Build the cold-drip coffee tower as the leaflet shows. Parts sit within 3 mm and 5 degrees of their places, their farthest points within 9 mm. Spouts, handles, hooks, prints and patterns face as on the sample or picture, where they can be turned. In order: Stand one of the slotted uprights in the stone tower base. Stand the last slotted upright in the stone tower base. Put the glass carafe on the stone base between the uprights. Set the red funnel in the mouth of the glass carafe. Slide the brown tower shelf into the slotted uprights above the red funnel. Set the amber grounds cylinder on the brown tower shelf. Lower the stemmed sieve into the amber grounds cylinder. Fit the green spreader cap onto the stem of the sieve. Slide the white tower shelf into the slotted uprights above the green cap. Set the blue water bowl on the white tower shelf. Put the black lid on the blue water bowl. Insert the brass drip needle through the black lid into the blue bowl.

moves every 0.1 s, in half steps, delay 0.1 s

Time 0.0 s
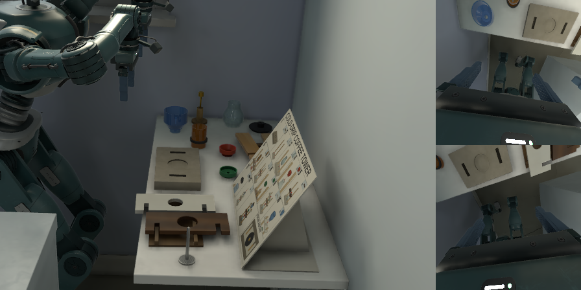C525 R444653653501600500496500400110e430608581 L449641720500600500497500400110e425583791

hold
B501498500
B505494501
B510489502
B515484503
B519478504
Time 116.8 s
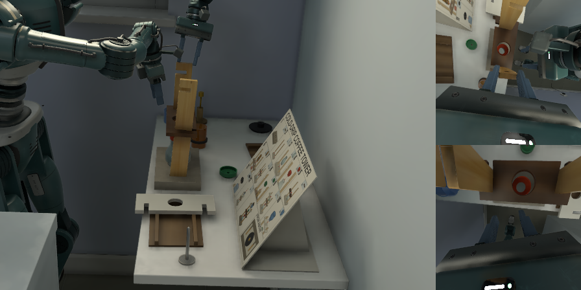C525 R465665678517598513539505408042e447610598 L485641693483592464402482500038e436583758

R510472493508464504500
R510474493506464505500
R510472493505464504500
R510472493505464504500
R510472493505464504500
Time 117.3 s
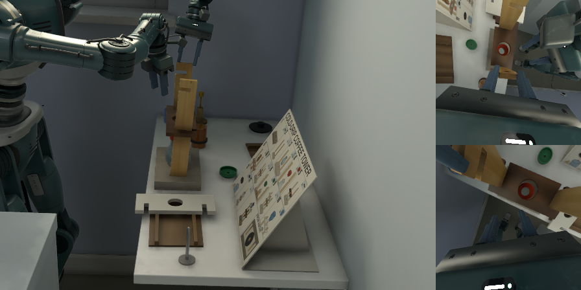C525 R466656676508597523567512427042e448609591 L485641693483592464402482501038e436583758

R511472491505464504500
R510472493507464502500e501488482
R510472493508464504500
R510472493506464505500
R508472491505464504500
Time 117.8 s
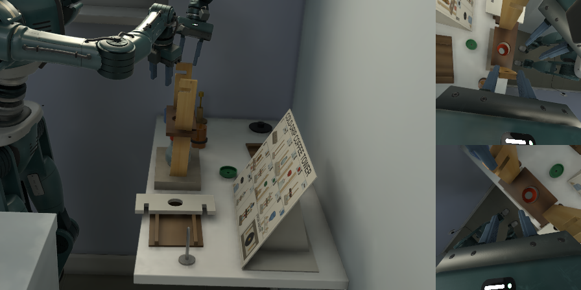C525 R467647673496595530587518455042e448606587 L485641693483592464402482501038e436583758

R508472491505464504500
R510472490505464504500
R511472491507464502500
R508472491507464502500
R511472489506464505500
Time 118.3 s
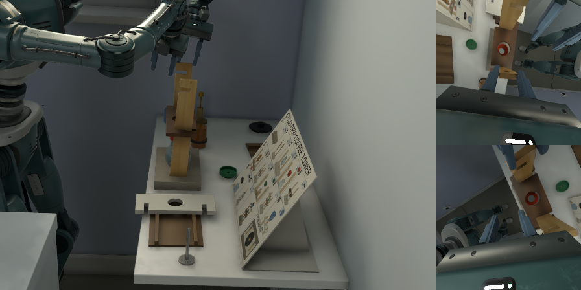C525 R468638670484593532597521488042e448605586 L485641693483592464402482501038e436583758

R527474482505466504500
R546480472505470504500
R570492463504480502500
R587504458
R585510463
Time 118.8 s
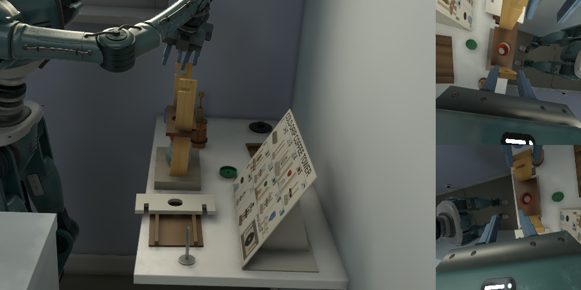C525 R481633661475591532597523510042e449601589 L485641693483592464402482501038e436583758

R568510470
R545512483
R527514492
hold
hold
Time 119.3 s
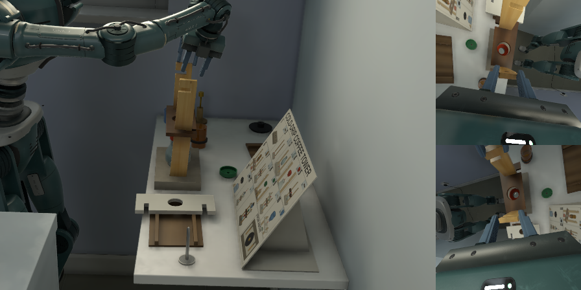C525 R490635657475591532597523510042e449600593 L485641693483592464402482501038e436583758

hold
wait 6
R511508504
hold
hold
hold
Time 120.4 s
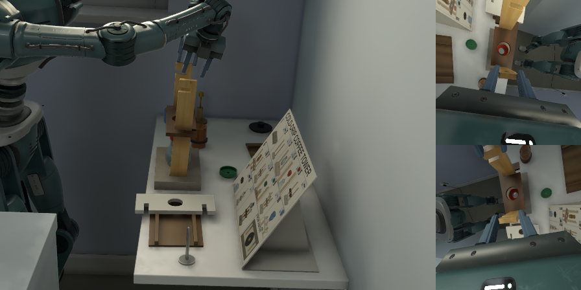C525 R491635657475592532597523510042e448600593 L485641693483592464402482501038e436583758

R504514502499498498500
R501524502e499508486
R503528500500498500500e501504489
R506524501500498500494e501506494
R507520502500500500500
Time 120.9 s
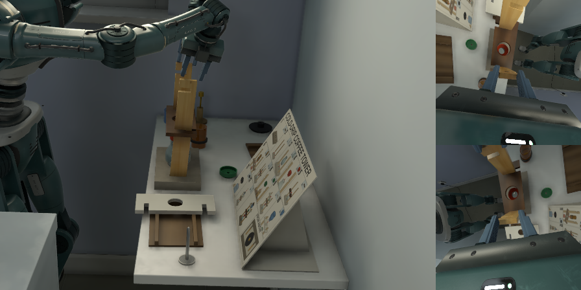C525 R490639657476592531597522511041e449601591 L485641693483592464402482501038e436583758

R507522502
R507528502
R506534501
hold
R508534501
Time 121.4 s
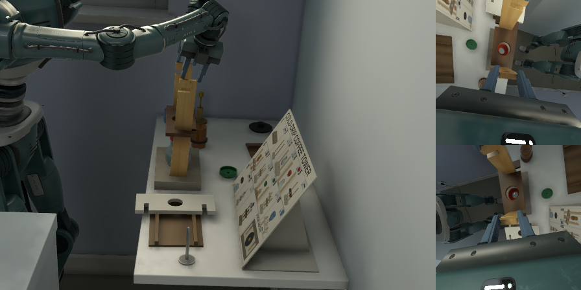C525 R489639657475591532597522512037e448602591 L485641693484592464402483501038e436583758

hold
hold
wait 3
R504534502 L502552509
R496536501 L497550510
R493538500 L496546508
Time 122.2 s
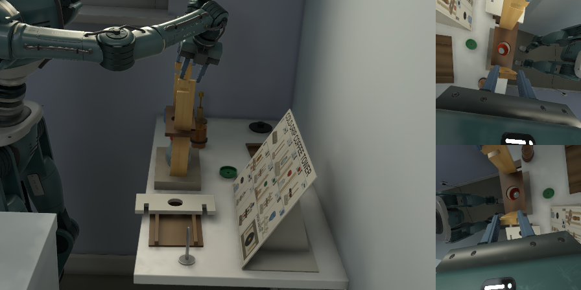C525 R488639657475591532597523512037e448603589 L484641693484592465401483500038e436583759

R493538500 L495544506
R496538498 L496542505
R499540498 L498540507
L499540506
hold
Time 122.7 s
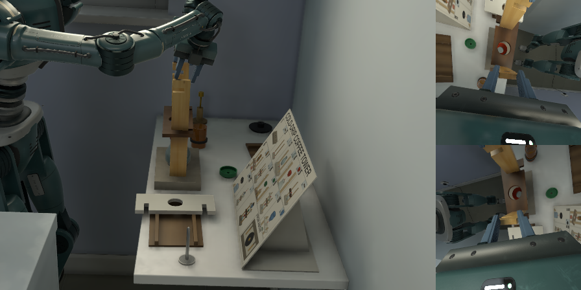C525 R485640656474591532597523512037e448604587 L482641693485592465401484500038e434583760

R507538500
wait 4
L502526503
L501514502502500499500
L502502499
L503488498500500500507
L506472498
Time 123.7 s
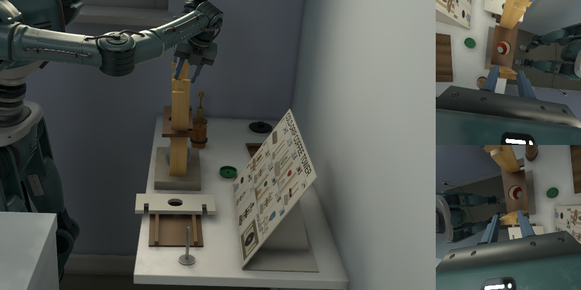C525 R485640657474591532596524512037e448604586 L482641693484593465401483500037e434583760

L504460499499498498500e494480499
L490462493502488499500
L473466485503476500540
L468470469504468499540
L470476455504464499536
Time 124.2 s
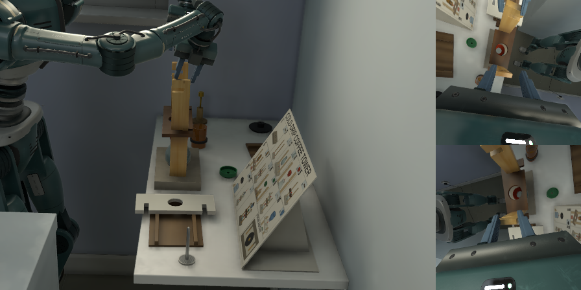C525 R485640657474591532596524512037e448604586 L478631690490593465402485488058e430578762

L468488449504464499500
L467502450506464501500
L464522460506462501500e500476490
L462538471504462499500
L464548482503464500500
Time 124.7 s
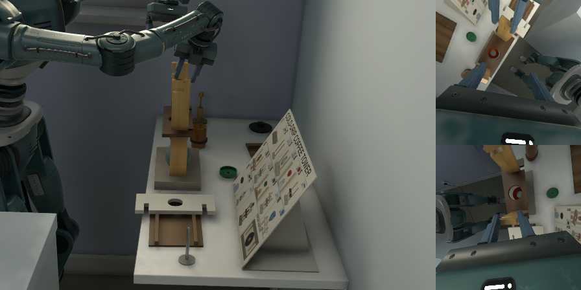C525 R485640657474591532596524512037e448604587 L468630678504595469412488454090e430572760

L468554492503464500500
L478560494504462499500
L485564494504462499500
L492566493504462499500
L500566493503462500500e534516476
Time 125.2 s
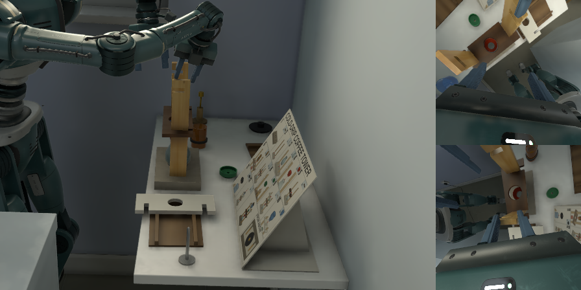C525 R485640657474591532596524512037e448604587 L460645675515596476432492427090e433572757

L505564494503462500500e538522474
L508564494504462499500e542522465
L511564491504462499500e544520459
L513562490503462498500
L514562492503462498500
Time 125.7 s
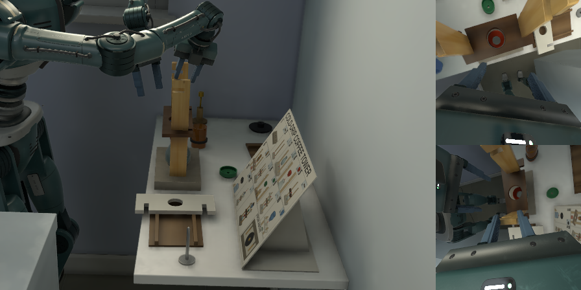C525 R485640657474591532596524512037e448604587 L461662673524596486461496408090e445578747

L512562493503464498500
L515560493504464499500
L515556493503464500500
L515550493502468499500
L511540494502474499500e518526468
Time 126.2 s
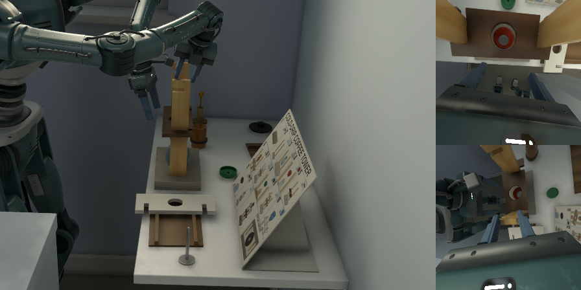C525 R485640657474591532596524512037e448604587 L464677671529596498494500400090e454589736

L508526497502484499500e512514476
L506516498500492500500
L506508501501496502500
hold
hold
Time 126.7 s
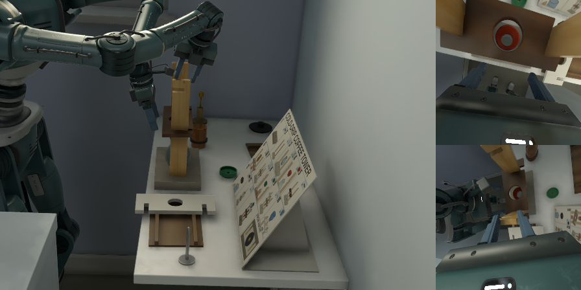C525 R485640657474591532596524512037e448604587 L465682670530595503505501400090e456591733

hold
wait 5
L506506501
hold
L506504501
hold
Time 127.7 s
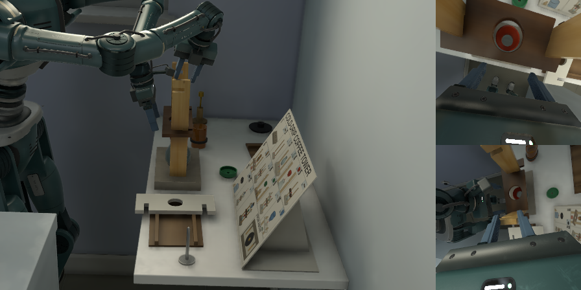C525 R485640657474591532596524512037e448604587 L465682670529596503505502400090e456591733

hold
R506540498 L511502501498500501500
R503540498 L518502501
L523502500500500503500
R502542496 L523502500500500503500
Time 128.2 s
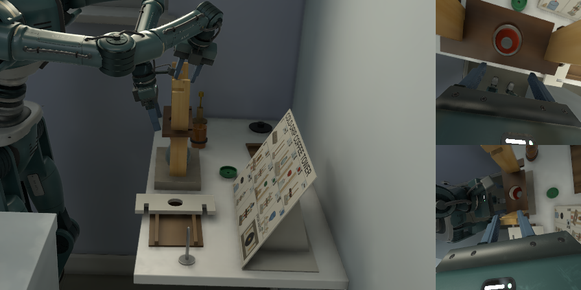C525 R484640657474591532596524512037e448604586 L468682671529596502505501400090e455591733

L520502500500500503500
R500544497 L518502501
R502544499 L516502501498502501500
hold
L516500501500500497500
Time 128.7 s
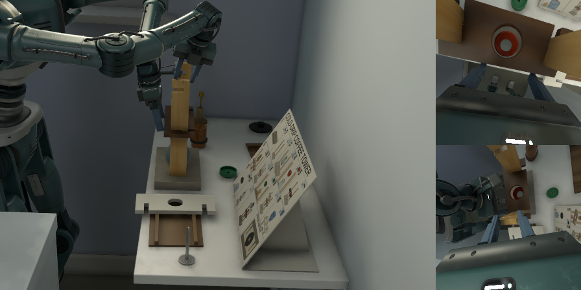C525 R484640656474591532597523512037e448605585 L469683671525597501505500400090e455591734

hold
hold
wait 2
R504534499
R507524500496500498500 L514502502
R508512501499500498500 L501502502
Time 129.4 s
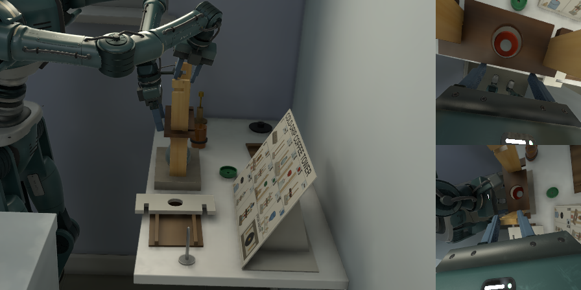C525 R485640656474591532597524511037e448604586 L469683671525597502505501400090e455591734

R507496502502500499508 L487496500499500498500
R507480502 L476478498498500501500e497482502
R507464500 L473452501501502502500
R506458478498508497500 L469428512504512502500
R509464453498516497485 L466416528506522505484
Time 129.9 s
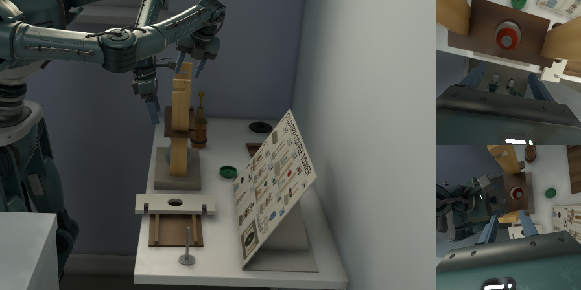C525 R486633655475591532597523509045e448601586 L464673671525597501502501400090e453584737

R514494423498522497500 L480424553513528507500
R515528405495526496500e483514409 L499440577519532508500e446456561
R516550399495528496500 L516460589520532510500e443474567
R514556401495528496500 L526476593521532511500e448510567
R514560403495528496500 L537492598521532511500
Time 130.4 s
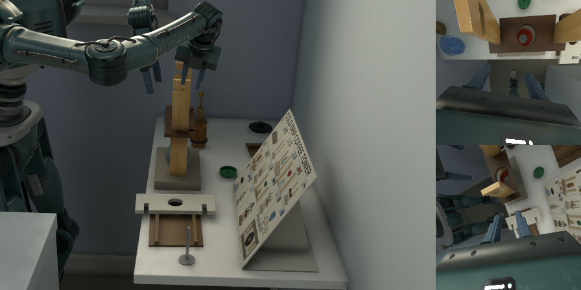C525 R490640631487593533597519485030e444605563 L464658691518598510473515405074e439577754

R512562405495530496500 L544504597520532513500e461532551
R512566407494530495500 L550522591515532513500e467540543
R512568407494530495500 L555542581510534513500
R510568409495530496500 L560562568501534512500e489544519
R510570409495532496500 L560576552494534512500e502544506
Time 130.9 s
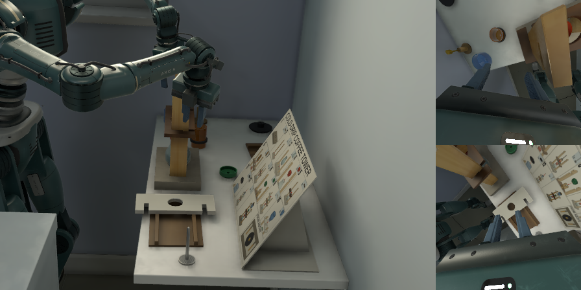C525 R493657606500595531589514457030e433613545 L477666714510598516443518420074e431587764

R510570409494532495500 L557586542491534512500
R508568408492532496500 L557590532487534510500
R506568407492534496500 L557592524486536508500
R505568408494534495500 L554592521488536507500
R504568406492536493500e461514469 L546582517492532506500
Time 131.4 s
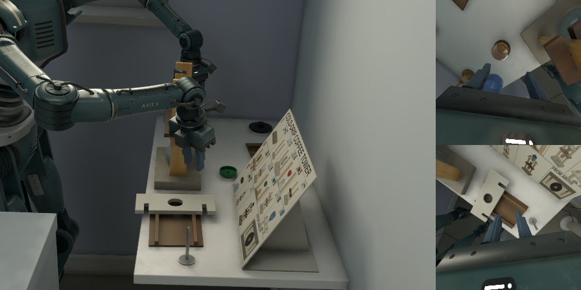C525 R495676581512596523572507431030e422619535 L491690724502600503419503441074e437598760

R502566405492536493500e464510472 L537566512495526504500
R500562412494534495500e469512479 L525544506498516501500
R497556421495530496500 L515526503500510500500
R499540443495522496500
R500522467498512497500
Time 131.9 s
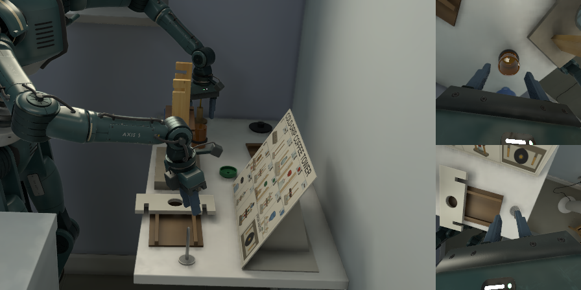C525 R496691559522597513550501413030e414622529 L497701726499600501412500453074e442605755

R500508487499506498500 L500500500
R500502497
hold
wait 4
R497498500 L499500498
R494496499 L497498500
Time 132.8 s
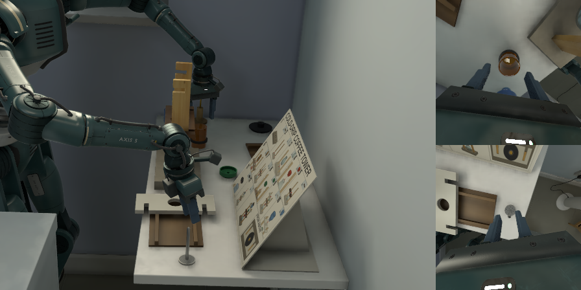C525 R496692558523597512547500412030e414622529 L497701726500600501412500453074e442604755

hold
hold
R499500498
hold
L500502500
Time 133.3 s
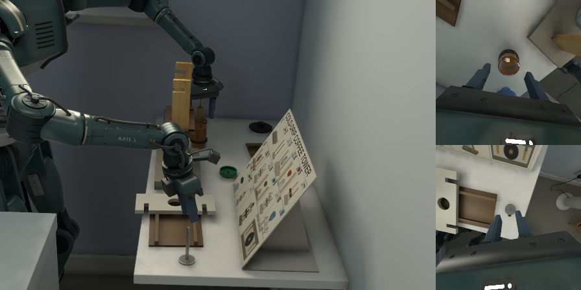C525 R495691557523597512547500412030e413622528 L497700726500600501412500453074e442604755

L499518498
L500538497e511512484
L502550499
L500552500
L497544500
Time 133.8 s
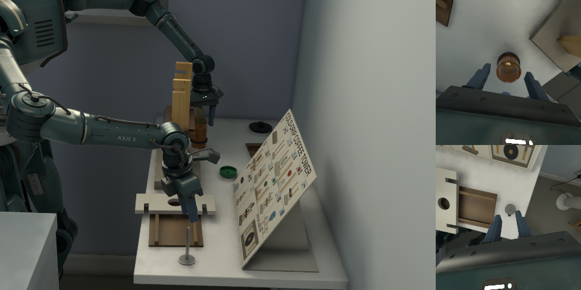C525 R495691557523597512547500412030e413621529 L497710726499600501412500453074e444609751

L499528498500500500500
L500514500
hold
hold
L500500500500500500474
hold
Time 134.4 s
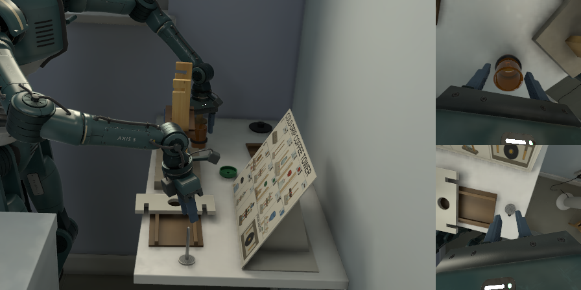C525 R495691557523597512547500412030e413621529 L497714726499600501412500453074e444611750

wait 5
L500500500500500500496
hold
hold
hold
hold
L500478500
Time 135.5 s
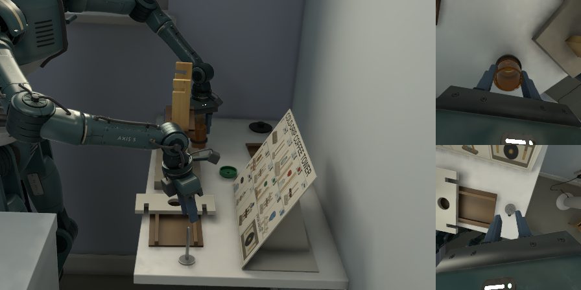C525 R495691557523597512547500412030e413621529 L497714726499600501412500453051e444611750

L502454496
L508430484500496500500
L514418469500494500500e505458504
L523418452500494500500e516460488
L528426438501494502500e522468473
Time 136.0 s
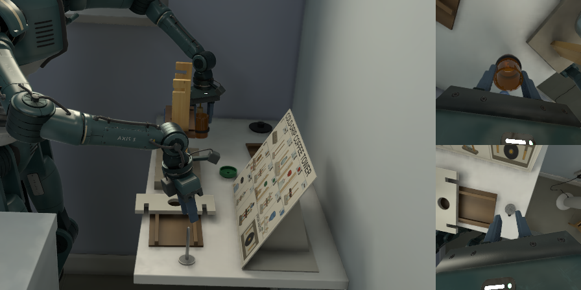C525 R495692557523597512548500412030e413623528 L499698721500600501413501450051e445602751

L531430428501494502500e529468462
L527436426500494500500
L523434425500492500500
L514430426500492500500
L501426429500490500500
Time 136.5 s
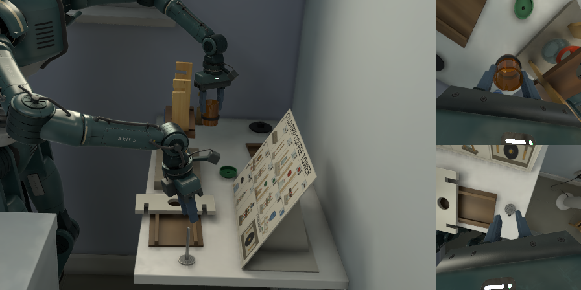C525 R495691557523597512547500412030e413622528 L507680702499600502417501445051e452595741

L488426431500490500500
L465434438500488500500e500458490
L443448443498488501500e494460499
L424472447498486501500e492472506
L417494451498486501500e495484504
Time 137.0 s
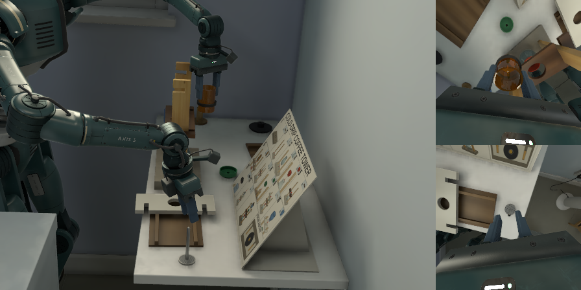C525 R495691557523597512547500412030e413622528 L498663684500600501423501436051e452585739

L428506459500488500500
L444510470500492500500
L463510481498496501500
L480506490498496501500
L492502496
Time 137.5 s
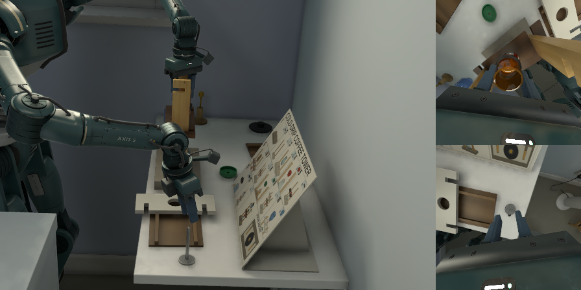C525 R495691557523597512547500412030e413622528 L483664676500600501429501430051e452584739

L497502500500500500500
L500500500
hold
hold
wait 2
L502514499
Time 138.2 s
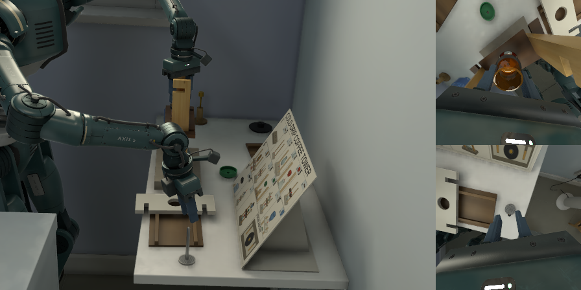C525 R495691557523597512547500412030e413622528 L482665675500600501429501429051e452584739

L502526499501500502500
L500534500
L500534500
L500528500
L500520500
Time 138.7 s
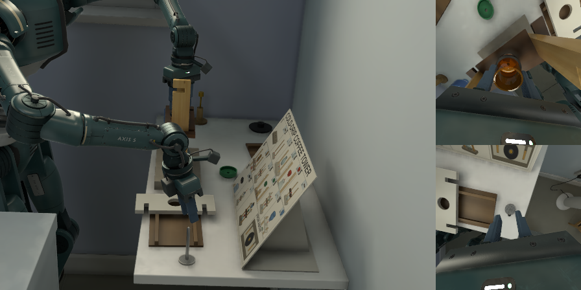C525 R495691557523597512547500412030e413622528 L483672675499600502429501429051e453588737

L500510500
hold
hold
L500500500500500500511
hold
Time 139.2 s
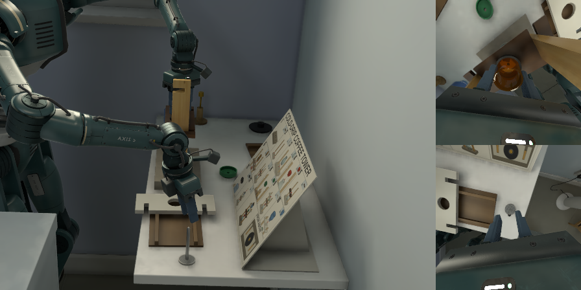C525 R495691557523597512547500412030e413622528 L483674675500600501429501429053e454589737

hold
hold
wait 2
R500502500 L500480500e497484502
L500456500e494474505
L503436500e490466507
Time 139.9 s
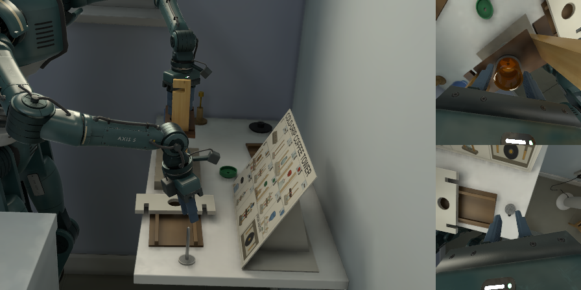C525 R495692557523597512547500412030e413622529 L483671675500600501429501429062e453586737

L510426500500500500481e491468505
L537428502e496474495
L564438504e504480482
R500500500 L584450504
L591460503
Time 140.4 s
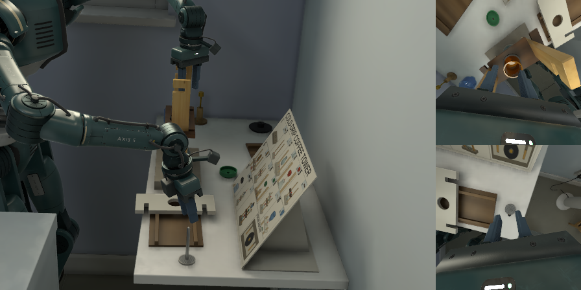C525 R495692557523597512547500412030e413622528 L492653676499600501429501429043e453580735

L594470504
L596476504502500499500
L587484508e520508441
L577490511502500499500
L554494511
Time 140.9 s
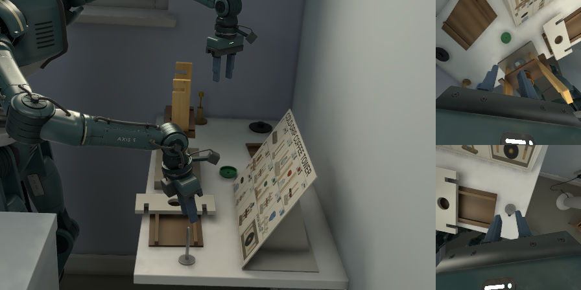C525 R495692557523597512547500412030e413622528 L517646678499600502429501429043e458583720

L530496507
L514500505
hold
hold
hold
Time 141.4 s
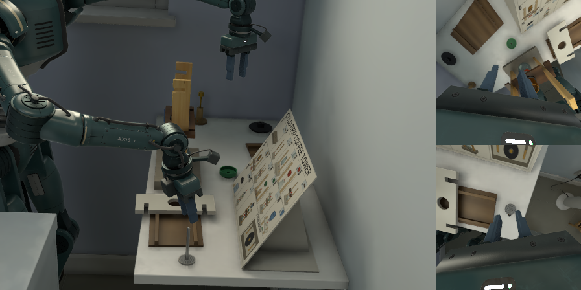C525 R495692557523597512547500412030e413622528 L523645679499600502429501429043e459584717

R499518498
R499536498
R500548500
R501548502
R500538500
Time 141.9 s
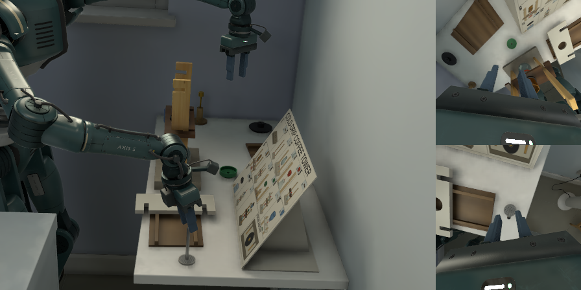C525 R495701557523597512548500412030e414626531 L523645679499600503429501429043e459584717

R500522500
R500510500
hold
hold
R500500500500500500470
hold
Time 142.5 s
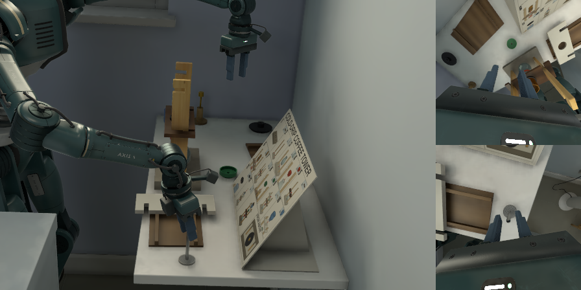C525 R495704557523597512548500412030e414628532 L523645679499600503429501429043e459584717

hold
hold
hold
hold
hold
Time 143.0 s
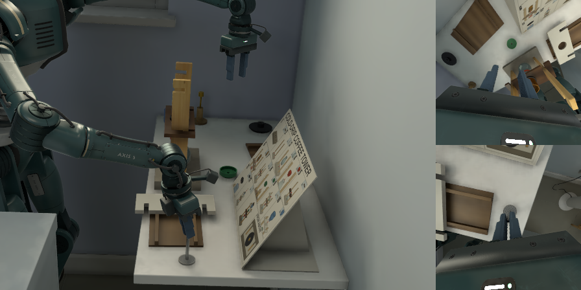C525 R495704557523597512548500412006e414628532 L523645679499600503429501429043e459584717

hold
R500478500
R501454502
R502428506
R499416518e497462482
R498412537e507462490
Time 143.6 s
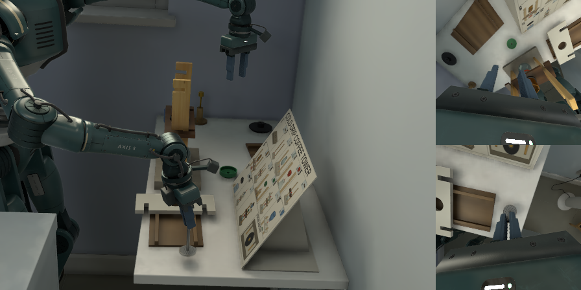C525 R495693558523597512547500412006e413622528 L523645679499600503429501429043e459584717

R497418558
R495424569
R495430572
R496436566
R498446560
